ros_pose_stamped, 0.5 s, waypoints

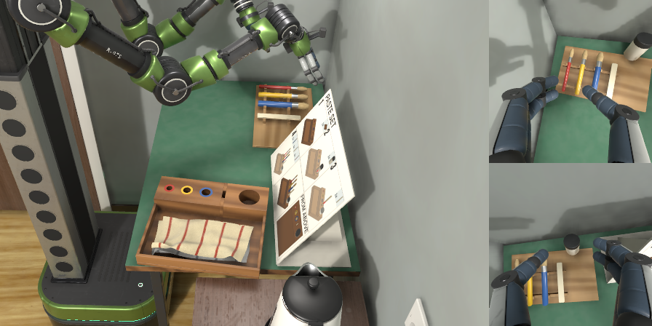R 739 108 244, 55 -3 -84, -5 -100 0, 68, tips 0 -43 146, 12 42 147, -12 42 146. L 588 302 231, 49 17 -85, 9 -99 -14, 36, tips 0 27 145, 12 -26 147, -12 -26 147. Base. Camera 499 -1165 1017, 2 74 -67, 100 1 3
right_pose: {position: {x: 0.7385, y: 0.1077, z: 0.2444}, orientation: {x: 0.958, y: -0.025, z: 0.287, w: 0.009}}
right_gripper: {position: 0.0677}
right_thumb: {thumb_x: 0.0000, thumb_y: -0.0429, thumb_z: 0.1456}
right_index: {index_x: 0.0115, index_y: 0.0418, index_z: 0.1465}
right_middle: {middle_x: -0.0115, middle_y: 0.0420, middle_z: 0.1464}
left_pose: {position: {x: 0.5883, y: 0.3018, z: 0.2313}, orientation: {x: -0.962, y: -0.024, z: -0.259, w: 0.081}}
left_gripper: {position: 0.0358}
left_thumb: {thumb_x: 0.0000, thumb_y: 0.0269, thumb_z: 0.1452}
left_index: {index_x: 0.0115, index_y: -0.0262, index_z: 0.1470}
left_middle: {middle_x: -0.0115, middle_y: -0.0259, middle_z: 0.1465}
base: {forward: 0.0000, left: 0.0000, turn_left: 0.000}

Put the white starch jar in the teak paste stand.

right_pose: {position: {x: 0.7497, y: 0.1073, z: 0.1284}, orientation: {x: 0.959, y: -0.025, z: 0.281, w: 0.007}}
right_gripper: {position: 0.0683}
right_thumb: {thumb_x: 0.0000, thumb_y: -0.0427, thumb_z: 0.1456}
right_index: {index_x: 0.0115, index_y: 0.0421, index_z: 0.1465}
right_middle: {middle_x: -0.0115, middle_y: 0.0423, middle_z: 0.1464}
left_pose: {position: {x: 0.5876, y: 0.3017, z: 0.1322}, orientation: {x: -0.962, y: -0.024, z: -0.259, w: 0.082}}
left_gripper: {position: 0.0356}
left_index: {index_x: 0.0115, index_y: -0.0263, index_z: 0.1469}
left_middle: {middle_x: -0.0115, middle_y: -0.0260, middle_z: 0.1465}
base: {forward: 0.0000, left: 0.0001, turn_left: 0.000}
